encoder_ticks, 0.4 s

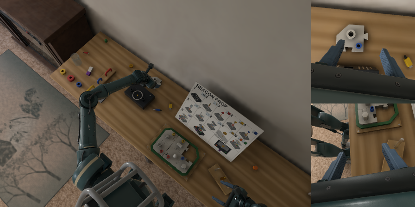R joints 17 65 1 110 -65 97 -62, 361 -289 164, -5 70 -71, 100 8 1, 76. L joints 103 48 -121 69 -79 44 10, 653 368 92, 50 -9 -86, -15 -99 1, 76. Torso joints 356. Base. Camera 150 -78 1324, 30 26 -92, 64 -77 -1
2238,2786,2059,3301,1313,3157,1338,76,3219,2598,675,2835,1153,2547,2162,76,356,0,0,2048

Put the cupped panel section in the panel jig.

2238,2787,2059,3301,1313,3157,1338,76,3147,2503,687,2640,1192,2572,2188,76,356,0,0,2048
